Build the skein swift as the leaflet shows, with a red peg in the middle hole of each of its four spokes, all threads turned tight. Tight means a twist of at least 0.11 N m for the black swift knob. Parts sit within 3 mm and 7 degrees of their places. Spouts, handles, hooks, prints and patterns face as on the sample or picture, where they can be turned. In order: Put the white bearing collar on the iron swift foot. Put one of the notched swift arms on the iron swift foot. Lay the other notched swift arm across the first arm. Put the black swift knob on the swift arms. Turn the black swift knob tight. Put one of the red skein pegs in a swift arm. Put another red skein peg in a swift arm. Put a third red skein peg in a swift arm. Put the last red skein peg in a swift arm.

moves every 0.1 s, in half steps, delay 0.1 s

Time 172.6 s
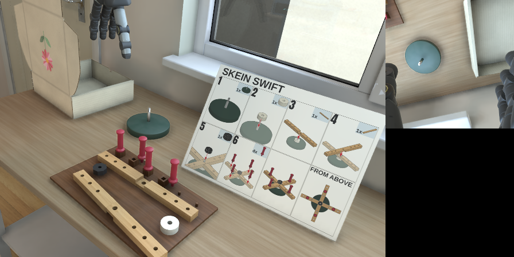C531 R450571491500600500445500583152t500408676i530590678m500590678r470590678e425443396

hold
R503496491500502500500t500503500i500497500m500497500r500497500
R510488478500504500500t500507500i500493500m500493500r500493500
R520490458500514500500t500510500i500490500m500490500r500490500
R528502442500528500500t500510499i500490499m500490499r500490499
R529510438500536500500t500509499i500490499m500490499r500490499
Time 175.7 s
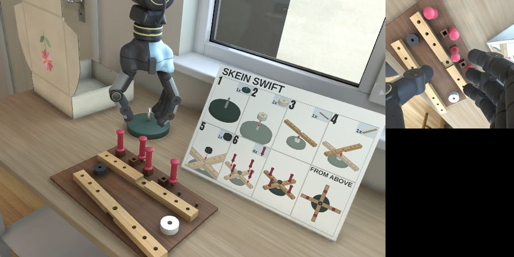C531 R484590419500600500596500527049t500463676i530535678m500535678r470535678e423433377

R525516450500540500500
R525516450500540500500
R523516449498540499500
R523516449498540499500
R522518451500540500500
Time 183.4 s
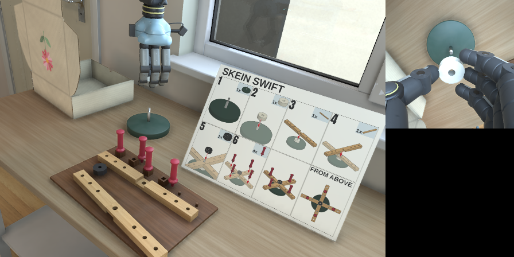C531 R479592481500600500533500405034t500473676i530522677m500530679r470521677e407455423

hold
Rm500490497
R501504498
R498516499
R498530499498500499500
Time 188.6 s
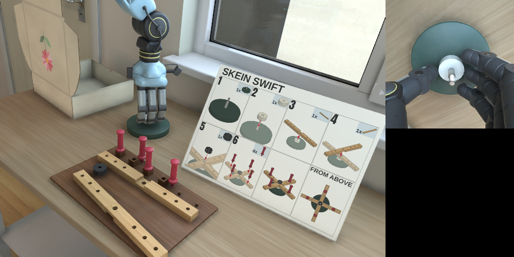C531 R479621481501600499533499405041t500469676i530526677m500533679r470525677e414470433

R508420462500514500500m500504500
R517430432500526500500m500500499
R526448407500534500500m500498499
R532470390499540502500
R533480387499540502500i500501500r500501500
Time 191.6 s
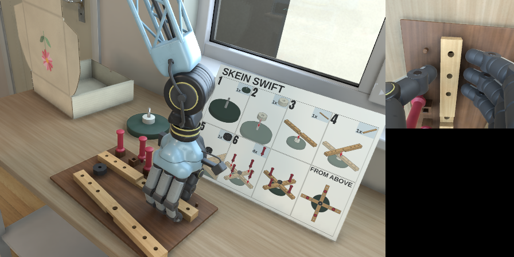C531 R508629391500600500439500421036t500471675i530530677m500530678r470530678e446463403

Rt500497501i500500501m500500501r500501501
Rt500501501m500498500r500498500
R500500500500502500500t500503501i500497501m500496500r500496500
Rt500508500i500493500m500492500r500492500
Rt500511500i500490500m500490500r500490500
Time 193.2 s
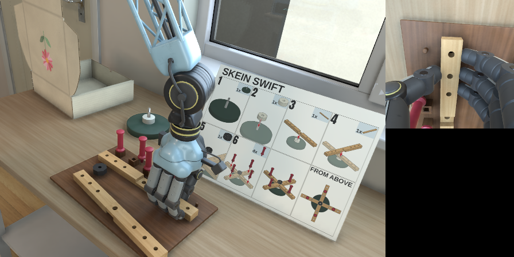C531 R508626391500600500438500421022t500477675i530522678m500522678r470522678e444460402

R497412508500482500500
R494416517502472501500
R488436526502464501500
R483456534499460502500
R481464540499458502500
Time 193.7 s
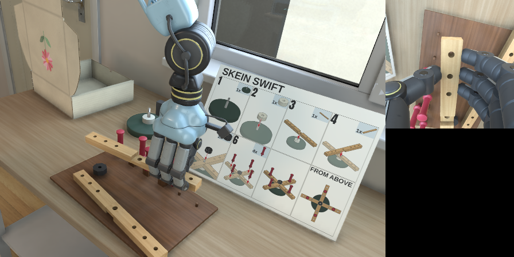C531 R506609394501600501453501411022t500477675i530522678m500522678r470522678e434450399

R480470542500458500500
R480474542500460500500
R477480545502460501500
R476482549501460503500
R477484545501460503500
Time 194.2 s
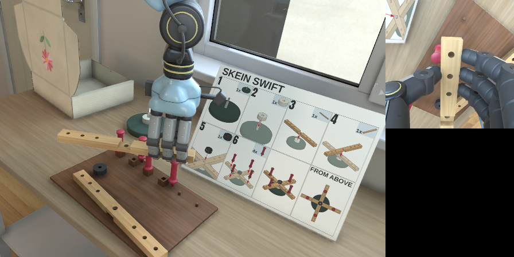C531 R501601405501600500489500401022t500477675i530522678m500522678r470522678e426444397

R476486547500460500500
R476488549500460500500
R476490549502460501500
R478490547501460503500
R476490547501460503500
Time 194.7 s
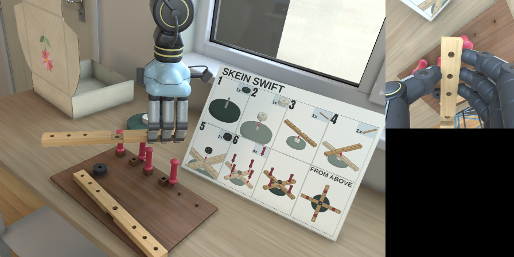C531 R494598418501600501528501404022t500477675i530522678m500522678r470522678e421441397

R476490549500460500500
R476492549500458500500
R476492549500458500500
R476494549502460501500
R476494549502460501500
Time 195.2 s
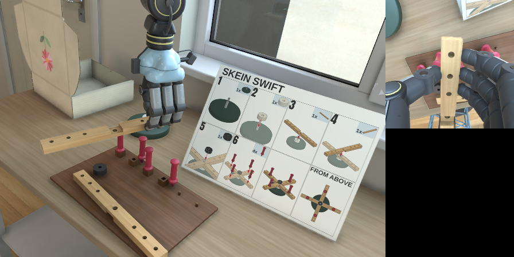C531 R489596430501600501558500419022t500477675i530522678m500522678r470522678e419441397

R476494547500460500500
R476494549500460500500
R476496549500460500500
R476496549500460500500
R478496549500460500500
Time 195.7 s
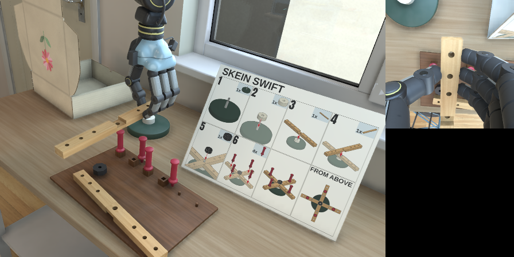C531 R482594442501600502583500445022t500477675i530522678m500522678r470522678e417441398

R476496549500460500500
R476496547500460500500
R476496549500460500500
R475498550500460500500
R476500549500460500500
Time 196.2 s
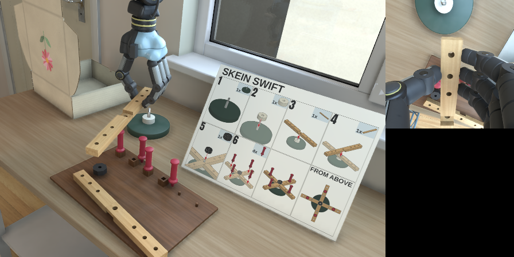C531 R476594456501600502598499481022t500477675i530522678m500522678r470522678e417442401

R476498549500460500500
R478498549500458500500
R478500549500458500500
R478502549500460500500
R476502547501460498500
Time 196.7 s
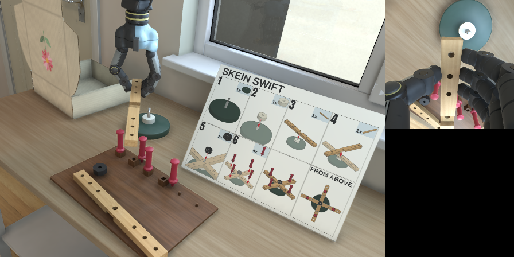C531 R470594469501600502598499518022t500477675i530522678m500522678r470522678e418445404

R476500549501460498500
R476502549500460500500
R478504549498460499500
R479508550501460498500
R479510550501460498500
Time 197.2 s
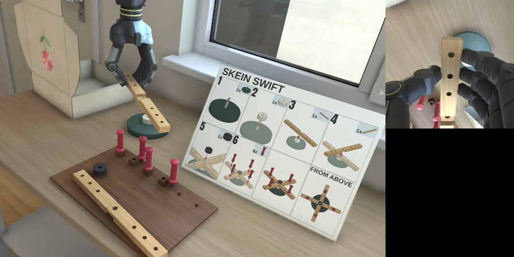C531 R464594482501600502585498552022t500477675i530522678m500522678r470522678e419448409

R478514547500460500500
R481524553501460498500
R481536553501462498500
R485548539501474498500
R492552523500486500500t500528487i500486495m500483493r500483494
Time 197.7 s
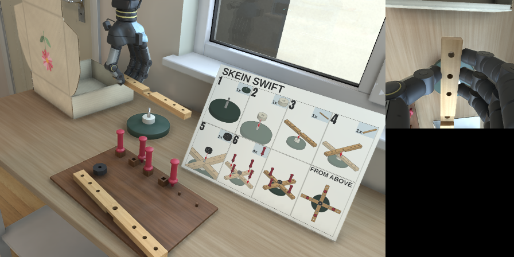C531 R459600494501600503564497576022t500477675i530522678m500522678r470522678e421454414

R497534508
R499512502
hold
hold
R501508498500500496500
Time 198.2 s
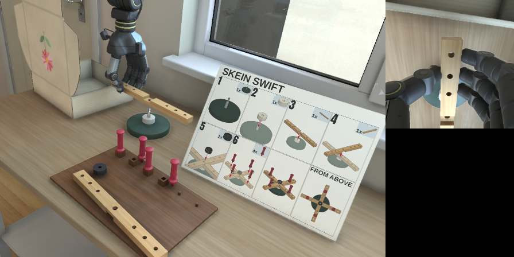C531 R458607497501600503559497580022t500477675i530522678m500522678r470522678e423459419

R500516494498500493500
R496524494
R497526497500500496500
R501524498
R501518498
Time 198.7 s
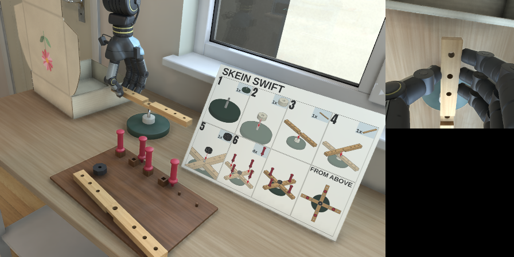C531 R458611496504600502559496580022t500477675i530522678m500522678r470522678e422461421

R500510500
hold
hold
hold
hold
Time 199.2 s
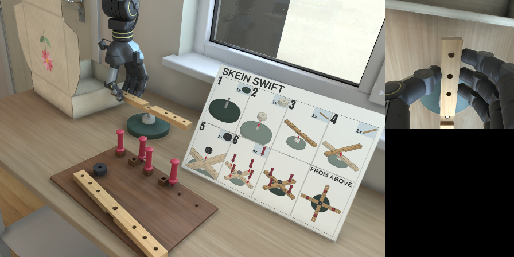C531 R458614496505600502559495580022t500477675i530522678m500522678r470522678e422462422

R502502501
R502506501
R503510499
R501510498
R500508500
R500508500
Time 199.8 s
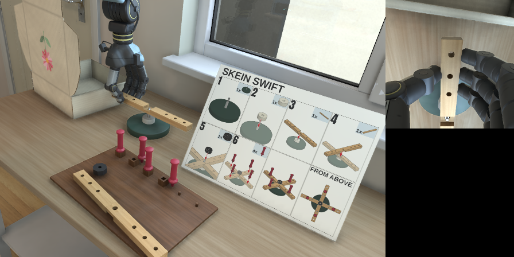C531 R458616496505600502559495580022t500477675i530522678m500522678r470522678e422463423

R501510498
R501510498
R500510500
R500510500
R500510500
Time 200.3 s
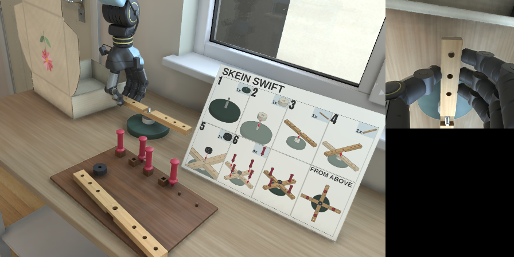C531 R458619496505600502559495580022t500477675i530522678m500522678r470522678e423465424

R498508499
hold
hold
R501500498
hold
hold
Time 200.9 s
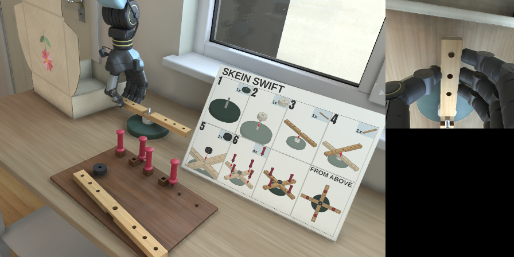C531 R458620496505600502559495580022t500477675i530522678m500522678r470522678e423466425

R500498500
Rt500514495i500493498m500491497r500491497
Rt500501500i500499500m500499500r500499500
Rt500499500i500501500m500501500r500501500
hold
Rt500500499i500501500m500501500r500501500
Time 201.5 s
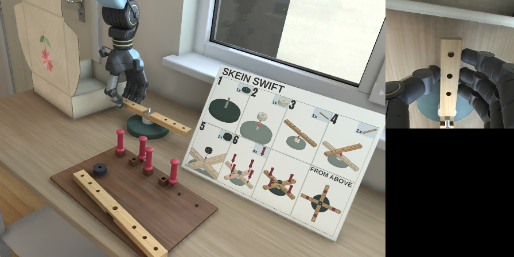C531 R458620496505600502559495580026t500475676i530524678m500524678r470524679e423466425

Ri500501500m500501500r500501500
R500488500t500495500i500505500m500505500r500505500
R500470500t500492500i500507500m500506500r500506500
R503450486i500505500
R509438463t500496500i500502500
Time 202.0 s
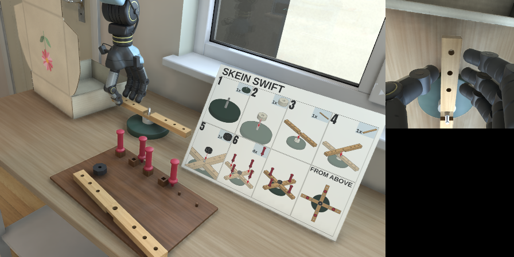C531 R458616496505600502559495580036t500470676i530529678m500529678r470529679e422464424

R516442433499502502500r500501499
R519458407
R522474393499504502500
R523480387499504502500
R523482387
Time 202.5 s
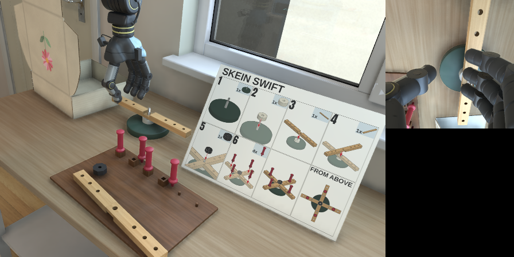C531 R463605472504600502561496579040t500468676i530530678m500530678r470530678e423448406

R521484386497504501500
R519486385497504503500
R519488385497504503500
R521492386499504502500
R521496386499504502500
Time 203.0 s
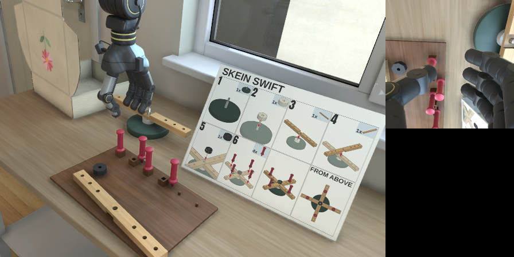C531 R468602443503600502564497577040t500468676i530530678m500530678r470530678e425439389

R521502386497504501500
R524510388497504501500
R524518389499504502500
R526524388499504502500
R526530390497504501500
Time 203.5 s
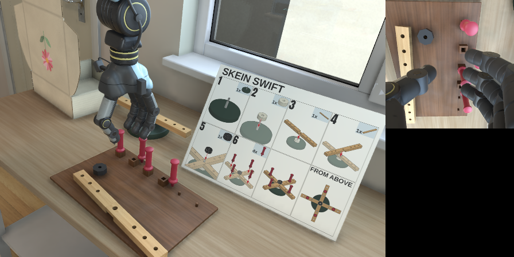C531 R473604417502600502566498575040t500468676i530530678m500530678r470530678e428436378

R527536393497504501500
R528540395
R528542395499504502500
R529544398499504502500
R528544402497504501500
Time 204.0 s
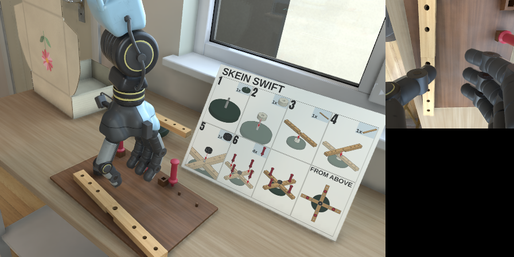C531 R480614390500600501569499573040t500468676i530530678m500530678r470530678e439439367

R524540411
R517532430
R511520453
R506508479500500500500
hold
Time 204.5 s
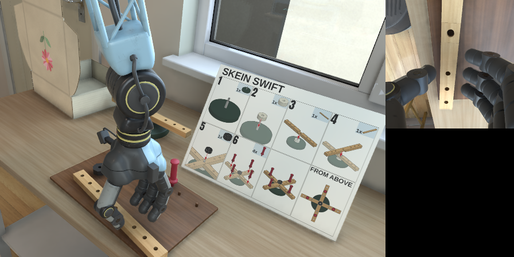C531 R485622371500600500570500572040t500468676i530530678m500530678r470530678e450445356

hold
hold
R501514498500502500500
R501526496
R501532498500502500500
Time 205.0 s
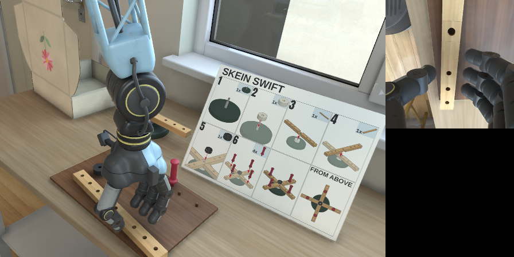C531 R485624371500600500570500571040t500468676i530530678m500530678r470530678e451445357

R500528500
R498516499
hold
hold
R500500500
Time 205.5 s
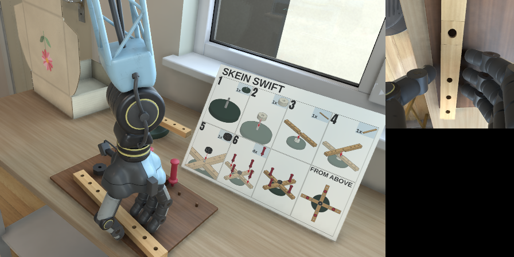C531 R485628371500600500571500571040t500468676i530530678m500530678r470530678e455449358

Rt500501500i500498500m500497499r500499500
Rt500505500i500495500m500494499r500495500
Rt500508500i500491500m500491500r500492500
Rt500511500i500489500m500489500r500490500
Rt500511500i500489500m500490500r500489500
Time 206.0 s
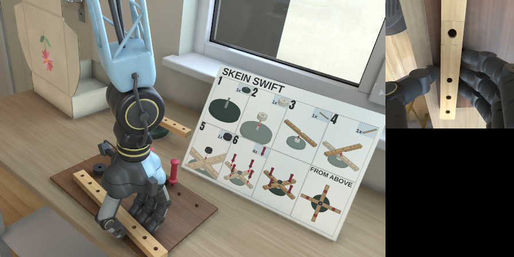C531 R485629371500600500571500571028t500473676i530524678m500524678r470525678e455449358

Rt500503499i500499499m500499499r500500499
Rt500514494i500495497m500495497r500496498
Rt500525487i500489494m500489494r500491495
Rt500526487i500486494m500486494r500488495
Rt500527488i500483494m500483494r500485495
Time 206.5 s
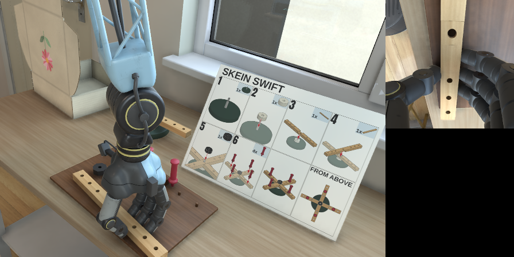C531 R485629371500600500571500571022t500477675i530522678m500522678r470523677e455449358

Rt500525489r500484495
R500496500
R500480500
R499458504500502500500
R496436516500506500500
R492422533500512500500
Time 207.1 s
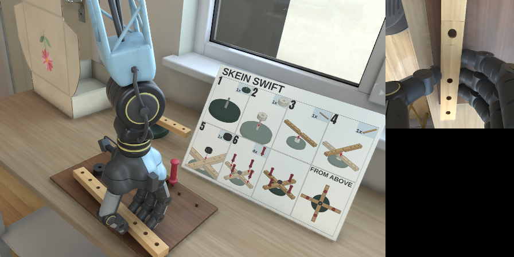C531 R485625371500600500571500571022t500477674i530522678m500522677r470522677e452446358

R487422553500524500500
R482428566500534500500
R481438574500538500500
R482444577500538500500
R482454583500538500500
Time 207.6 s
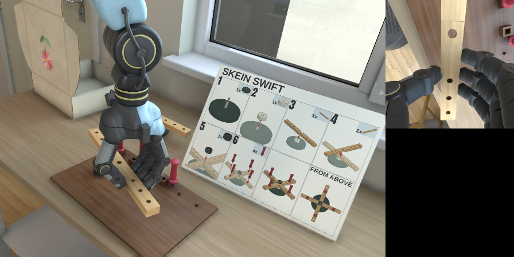C531 R482606384501600500585499553022t500477674i530522678m500522678r470522677e434435363

R485462588500538500500
R486472591500538500500
R485478593500538500500
R487486593500538500500e480506548
R488490596501538498500e484510549
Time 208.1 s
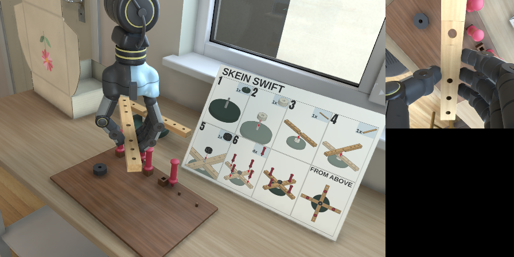C531 R477597409501600499598499518022t500477674i530522678m500522678r470522677e421433378

R488496596501538498500
R490498596503538499500
R490502596503538499500
R491504595503538499500
R489506594501538498500
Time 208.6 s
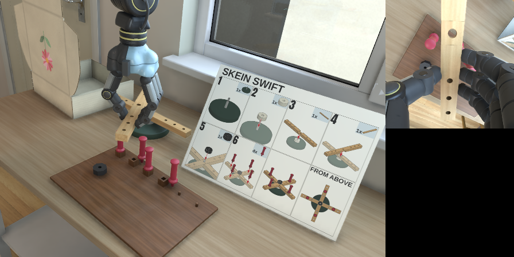C531 R475596432502600499599498487022t500477674i530522678m500522678r470522677e418436390

R490506596501538498500
R491510595501538496500
R489514594503538497500
R488526589503536499500
R491538582503532499500
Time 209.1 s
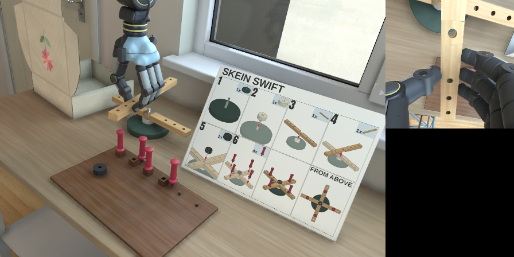C531 R472599458503600499587497451022t500477674i530522678m500522678r470522677e412446410

R494548556501520498500
R496548528501510498500
R500530506
R502512501
hold
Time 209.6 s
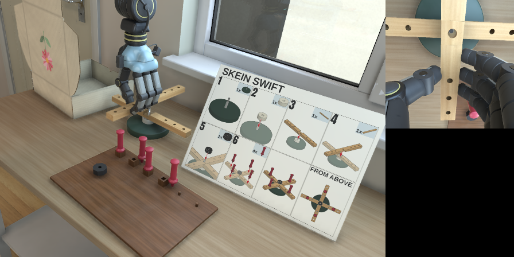C531 R471609469503600498580497440022t500477674i530522678m500522678r470522677e413454419

hold
R499506497501500498500
R497516497
R496528499501500498500
R498532499501500498500
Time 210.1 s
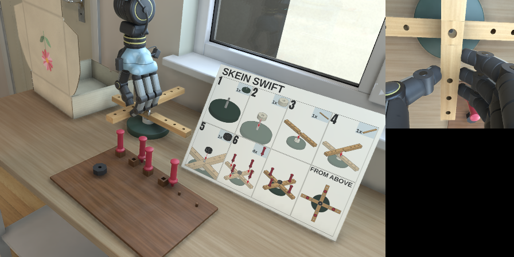C531 R471610468504600498580496440022t500477674i530522678m500522678r470522677e413454419

R499528497
R500520500
R500510500
hold
hold
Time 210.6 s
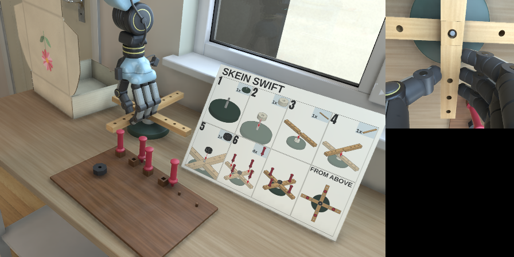C531 R471616468504600499580496440022t500477674i530522678m500522678r470523678e414457422

hold
hold
R500492500
R500484500
R500486500
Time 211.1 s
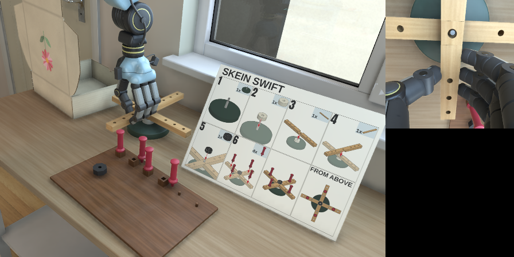C531 R470616468505600499580496440022t500477674i530522678m500522678r470522678e414457422

R501492498
hold
hold
R502502501498500499500
R504508501496500499500
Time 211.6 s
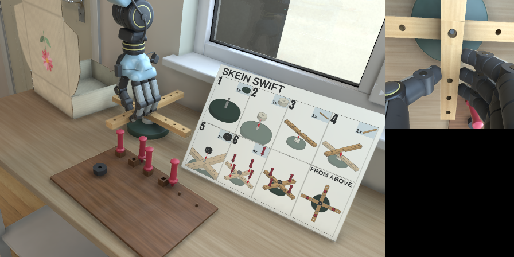C531 R471614468504600498580495440022t500477674i530522678m500522678r470522678e413456421

R501512503
R500512500
R500508500
hold
hold
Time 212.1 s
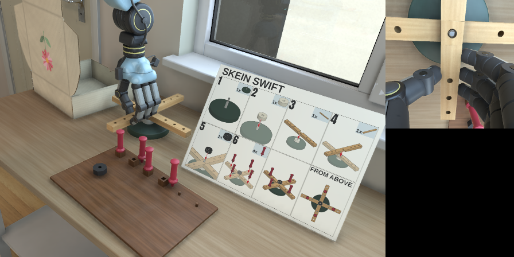C531 R471617468505600497580494440022t500477674i530522678m500522678r470522678e413458423

hold
R497504497510502502500
R495508496516502502500
R498508495514502503500
R499506497508500501500
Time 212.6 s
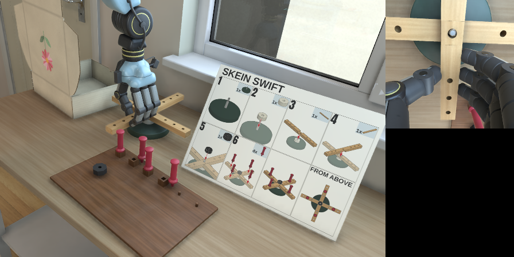C531 R470618468504600503579499439022t500477674i530522678m500522678r470522678e416457421

R500506500t500524490r500484494
R504504500
R506502500499500502500
R506502500497500501500
R501500503490500498500
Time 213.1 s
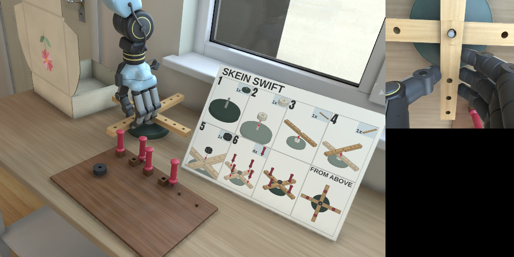C531 R471619468503600505579500439022t500477675i530521678m500522677r470522677e419457419

R499498504484500496500
R497498503488500498500
hold
hold
hold
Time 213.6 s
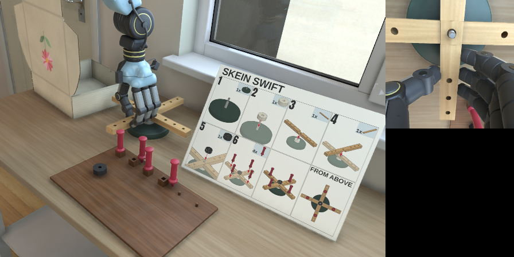C531 R471619468504600497579495439022t500476675i530521678m500521677r470522677e415459424

R500504500
R501506498
hold
hold
R500500500
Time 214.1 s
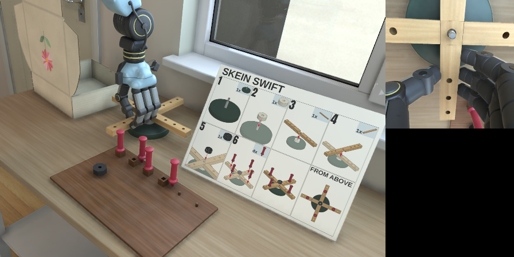C531 R471620468504600497579495439022t500477675i530521678m500521677r470522677e415460424

hold
Rt500520492i500490496m500485495r500490497
Rt500511498i500500501m500496500r500500501
Rt500485508i500534507m500523507r500534507
Rt500452508i500582493m500539507r500571499
Rt500436502i500592480m500563499r500591480
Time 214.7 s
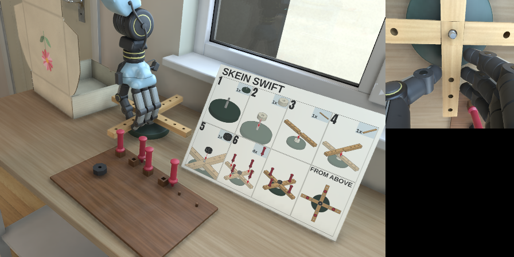C531 R471620468504600498579495439037t500472679i530539684m500532682r470539683e415460424

Rt500449496i500560480m500546495r500568475
R500500500t500467492i500523487m500531493
Rt500483494i500514489r500514489
Rr500506494
hold
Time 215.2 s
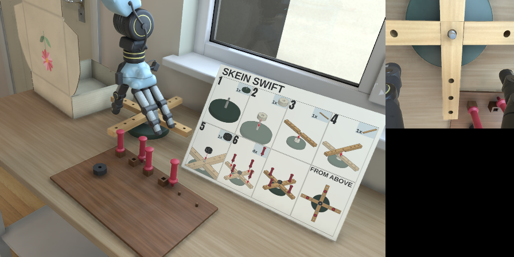C531 R471620468504600497579495439152t500410678i530619661m500590679r470622659e415460424

hold
R500478500t500501499m500498499
R501456498t500505500m500495500r500501500
R500436496500492500500t500508499m500492499
R497434490500480500500t500510499m500491499
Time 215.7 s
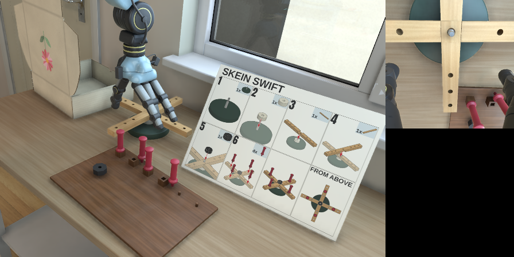C531 R471614468504600498580495440152t500411677i530624657m500586679r470625656e414457423

R496448488500470500500t500510499m500490499
R494466481500464500500t500509500m500490500
R494482481499460502500t500508500m500489500
R492486480499458502500t500506500m500489500
R493488478500460500500t500506499m500489500
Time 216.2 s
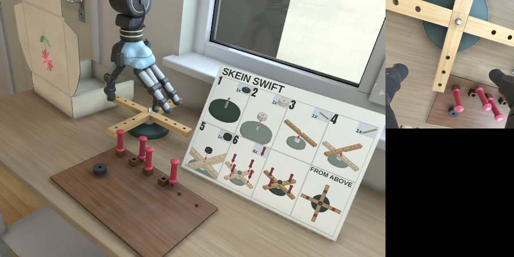C531 R470604464505600499594495466122t500425676i530624657m500570678r470625657e413449413

R493488478500460500500t500507499m500489500
R494490476498460499500t500508499m500489500
R492492476498460499500t500508500m500488500
R490494475500460500500t500508500m500488500
R492494476500460500500t500509500m500488500
